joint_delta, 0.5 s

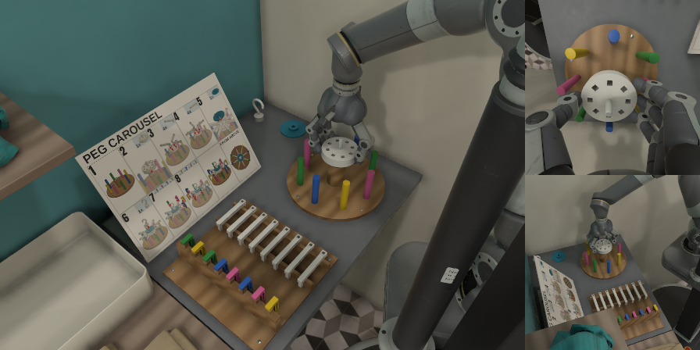R joints -29 18 14 110 -22 62 -34, 435 322 128, 0 0 -100, 45 89 0, 88, tips 0 -62 175, 30 40 179, 0 49 178, -30 39 179. Torso joints 679. Base. Camera -387 292 847, 68 20 -71, 24 -97 -4

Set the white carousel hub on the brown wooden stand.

R499507499500500492505485t500531498i500481496m500485498r500483497 B500500500
